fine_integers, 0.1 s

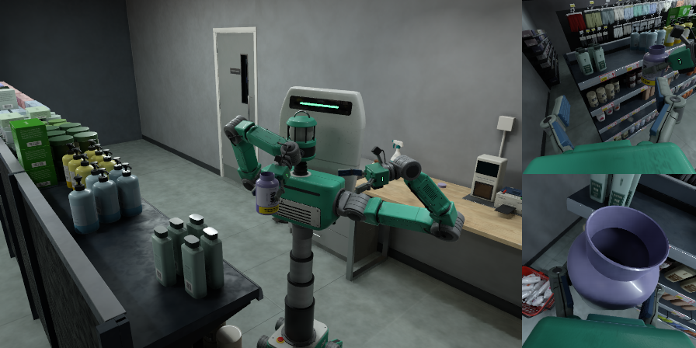R 461 116 554, 87 5 -50, 6 -100 0, 84. L 388 393 647, 75 -65 -13, -64 -76 7, 116. Base. Camera 1499 875 1109, -75 -56 -34, -60 80 -1
46109,11597,55445,-26948,-777,-15605,8364,38849,39340,64668,19455,-6409,16558,11596,0,0,0

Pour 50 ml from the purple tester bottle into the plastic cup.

46615,11386,55342,-26964,-785,-15549,7367,39411,39108,64583,19476,-6409,16517,11600,91,259,75
